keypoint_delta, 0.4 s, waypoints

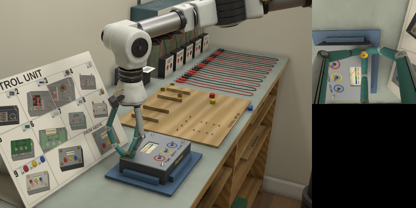R -46 549 1011, 0 100 0, -57 0 82, 11, tips 0 -12 199, 11 4 199, -10 7 199. Base. Camera 616, 2 37 93, 100 -5 0

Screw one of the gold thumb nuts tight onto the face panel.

R499500501473499507528499491t500516494i479493491m518485491 B500500500
